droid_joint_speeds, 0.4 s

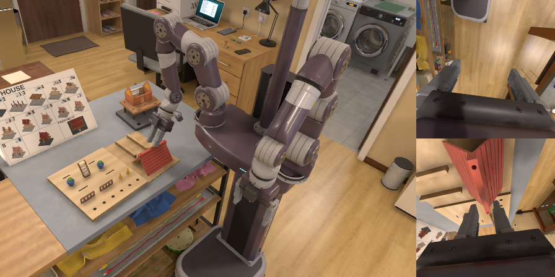R joints 82 24 38 133 -61 -34 -27, 195 -368 124, 50 1 -87, -3 100 0, 30. L joints 4 -6 14 132 1 39 -4, 301 204 298, 1 0 -100, 0 100 0, 94. Torso joints 835. Base. Camera 867 450 1013, -62 -48 -63, -68 73 11

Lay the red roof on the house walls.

[0.01, 0.03, 0.04, -0.05, 0.02, -0.01, -0.04, 0.68, 0.00, 0.00, 0.00, 0.00, 0.00, 0.00, 0.00, 0.00, 0.000, 0.000, 0.000, 0.000]
